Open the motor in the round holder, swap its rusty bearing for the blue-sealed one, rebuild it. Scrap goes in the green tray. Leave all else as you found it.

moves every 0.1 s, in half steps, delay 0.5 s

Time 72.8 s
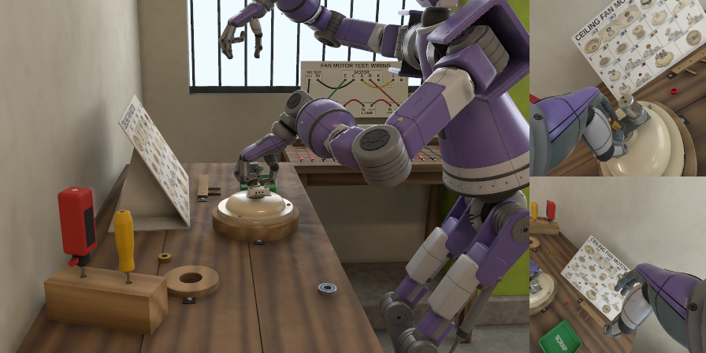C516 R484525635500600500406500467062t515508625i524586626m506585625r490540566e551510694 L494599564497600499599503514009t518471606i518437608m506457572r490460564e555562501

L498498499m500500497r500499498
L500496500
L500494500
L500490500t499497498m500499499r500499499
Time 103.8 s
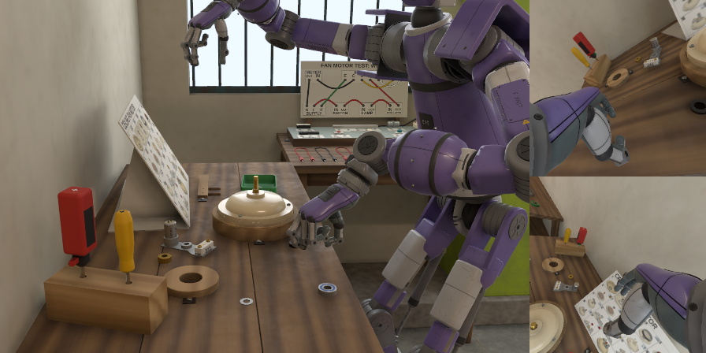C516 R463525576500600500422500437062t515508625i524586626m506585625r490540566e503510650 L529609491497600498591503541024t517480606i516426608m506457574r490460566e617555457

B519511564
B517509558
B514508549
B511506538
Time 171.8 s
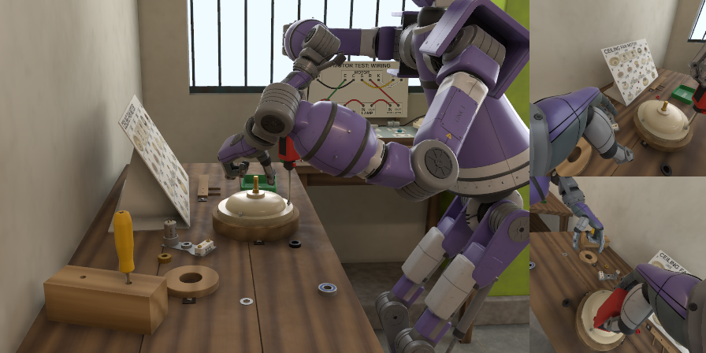C516 R513563565504600493411501455036t516514624i525563626m507567625r490543555e523517656 L493577513521587546591500459047t516496624i515411626m506457574r490460566e571565486

hold
hold
Li500498500
Rt505543486m499481491 Lt500504500i500494500
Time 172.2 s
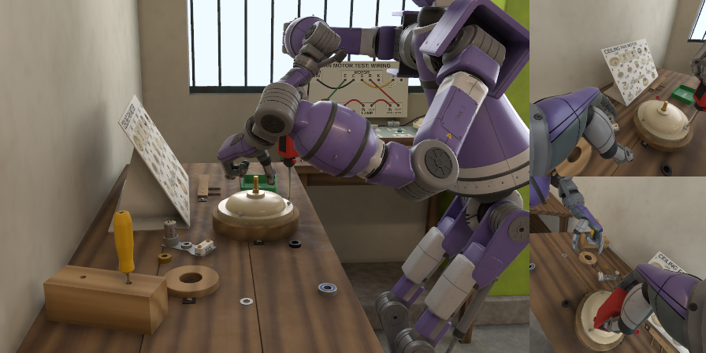C516 R513562565504600493411501455036t516514624i525563626m507567625r490543555e523516656 L493577513521587546591500459047t516496624i515411626m506457574r490460566e571565486

Lt500509500i500489499
Lt500514499i500486498
Lt500512499i500489498
hold
Lt500503499
hold
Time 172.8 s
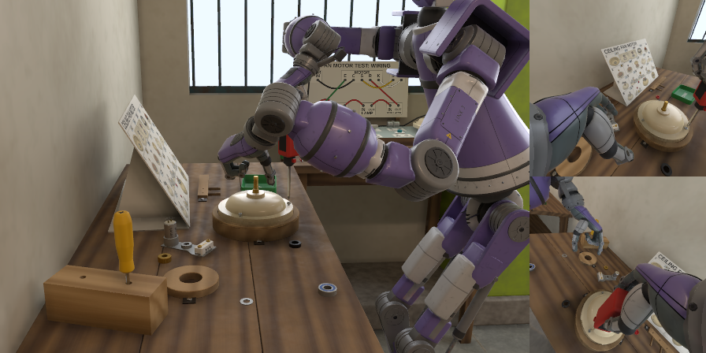C516 R513561565504600493411501455036t517513624i525563626m507567625r490543555e523516655 L493577513521587546591500459054t515500624i515405626m506457574r490460566e571565486

hold
R500486530500502500500 L502504524496498502500t500490502i500505502
R501474561502502501500 L504508551492496504500t500485502i500511502
R500462588502504501500 L504512574488496506500t500484499i500511502
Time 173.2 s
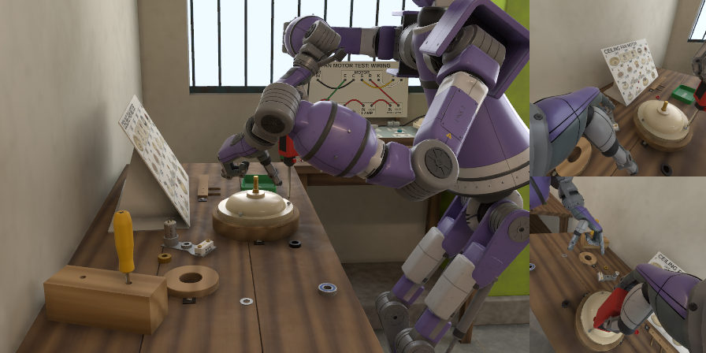C516 R513561565504600493411501455036t517513624i525563626m508566625r490543555e523516655 L493577513521587546591500459072t515512623i515394624m506457574r490460566e571565486

R501460597503504500500 L505512579485494506500t500489494i500512498
R500458598503504500500 L503512581485494506500t500490488i500510493
R501456600504504501500 L504514584485494506500t501490484i500510488
R503456601504506501500 L504514586485494506500t500495491i501510484
R500456601e576484584 L505514585486494505500t500496493i500503492
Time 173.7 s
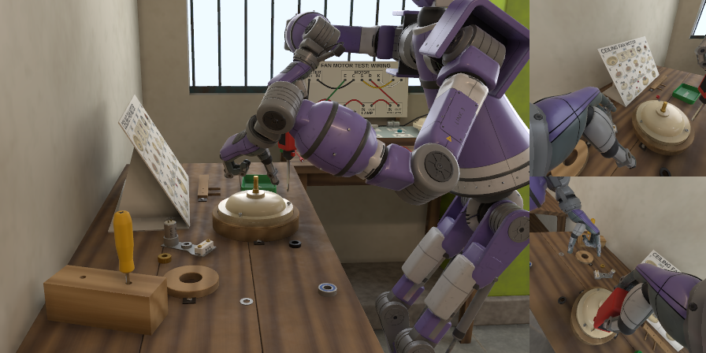C516 R513557576503600494410500456036t517513624i525563626m508566625r490543555e527513666 L493578521518589541592500461053t515499625i515404626m506457574r490460566e572568488

R500458601503504500500e581490578 L504514584486494505500i500503493
R501458600504504501500e583492569 L504514584485494506500t500496498i500501501
R503458598504506501500 L503512581485494506500t499499499i500502497
R500456601503506502500 L505512579485494506500t500496499i500503499
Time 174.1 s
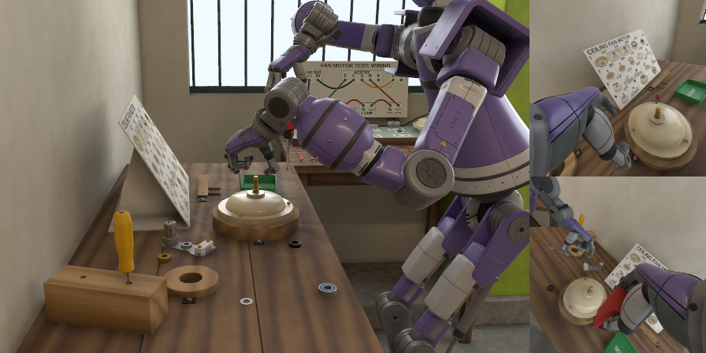C516 R513548597502600495409500459036t517514624i525563626m508566625r490543555e539510684 L494581538512594532594500465034t516486610i516419614m506457574r490460566e572572493

R500456601 L503510568488496506500t500501500i500500498
R500456601503504500500 L503510555490496503500
R501458597503506500500 L501506531494498501500i500499500
R501458594504506501500t505543486i495477491
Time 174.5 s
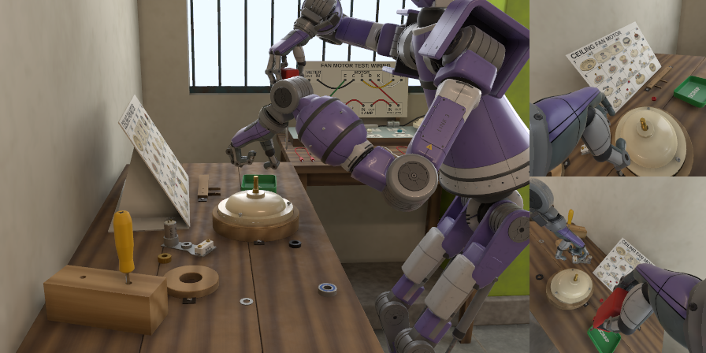C516 R514540618501600497407500462036t517514624i525563626m508566625r490543555e557509699 L494584555507597522595500470029t516483607i516422609m506457574r490460566e567576502

R501462584
R502470567503502500500
R499484537
R499494512502502501500
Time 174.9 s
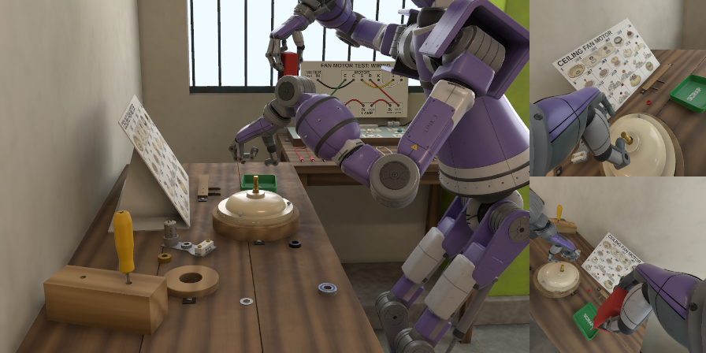C516 R514531639501600498406500465036t517514624i525563626m508566625r490543555e573511707 L494586566505599515596500472030t516484607i516422608m506457574r490460566e564577509

hold
R501498498
hold
Rt501543486m498482491
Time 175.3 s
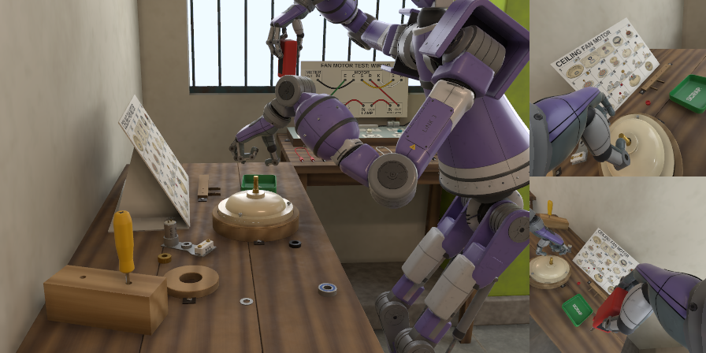C516 R514525653500600500406500467036t520513624i525564626m508566624r490543555e581513710 L494586567505599515596500472030t516484607i516422608m506457574r490460566e563577509

hold
hold
hold
L501528496
L502556494
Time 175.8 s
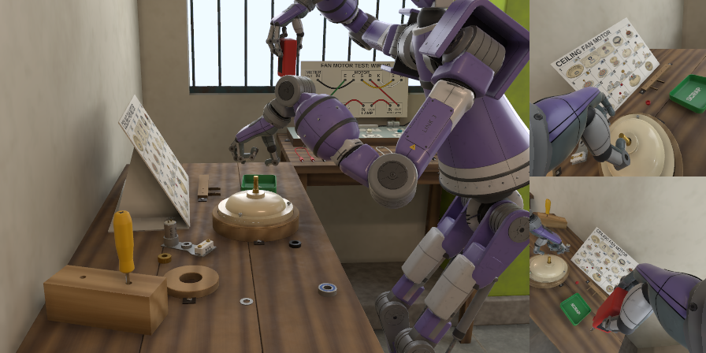C516 R514525653499600500405500468036t520513624i525564626m507566624r490543555e581513710 L494586566505599515596500472030t516484607i516422608m506457574r490460566e564577509

L502574494
L501570498
L501558498
L501538498
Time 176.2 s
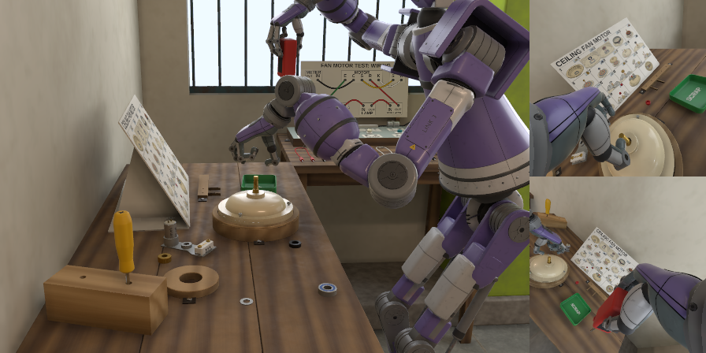C516 R514525653499600500405499468036t519513624i524563626m507566624r490543555e581513710 L494588566504599515596500472030t516484607i516422608m506457574r490460566e564578509

L500526500m500500501
Rt500543486i496478491 L500520500
L500512500
hold
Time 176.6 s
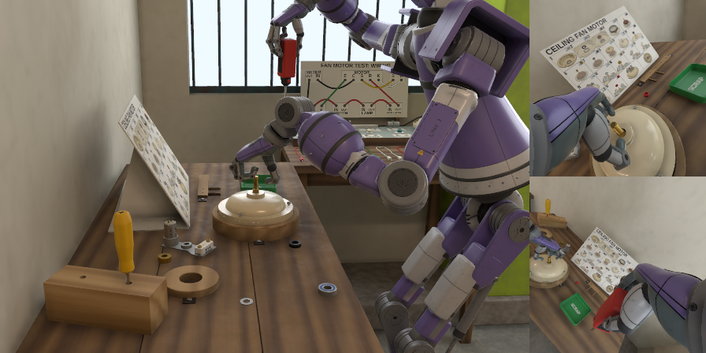C516 R514525653500600500405500468036t519513624i524563626m507566624r490543555e581513710 L495601566505599515596499472030t516484607i516422608m506457574r490460566e571582508

hold
Lt500497500i500503500
Lt500495499i500505500
hold
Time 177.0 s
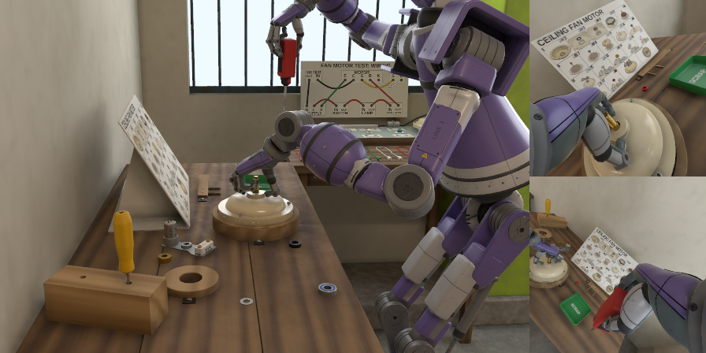C516 R514525653499600500405499468036t518513624i524563626m507566624r490543555e581513710 L495606565504599515596500472030t516484607i516422608m506457574r490460566e573582509

Lt501495500i501505500
L502504501t500501500i501505500
Li500501500
Lt500492498i501508497m500500498r500500499
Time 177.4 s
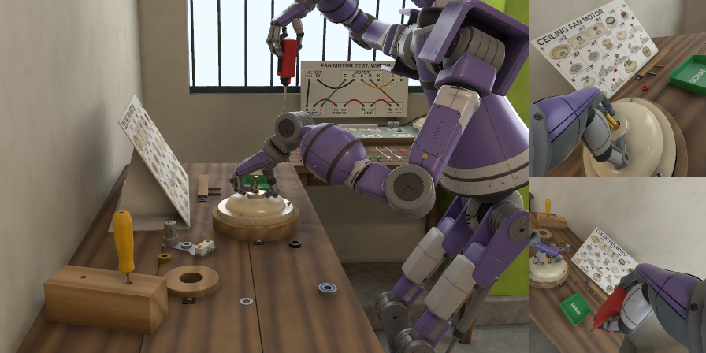C516 R514525653500600500405500468036t517513624i524563626m507566624r490543555e581513710 L495606565505599515596500472027t516483607i516425608m506457574r490460566e573583509

Lt500490498m500500497r500500497
Lt501489498i502509497
L500502500i502510497m500500497r500500497
L500500500t501489497i502511496m500500497r500499498
Lt500488497m500500497r500499498
L502498501
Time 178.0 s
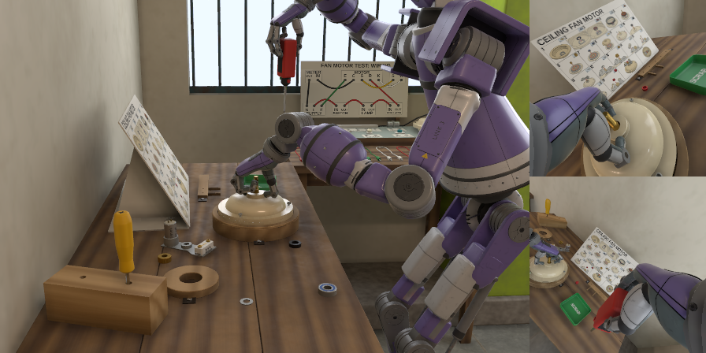C516 R514525653499600500405500468036t517513624i524563626m507566624r490543555e581513710 L495606565504599515596500472024t516481606i517428607m506457573r490460565e573583509

L502496501t501487496i502513495m500500498r500500498
L499494502
L499490502t501485495i502515494
L500484500
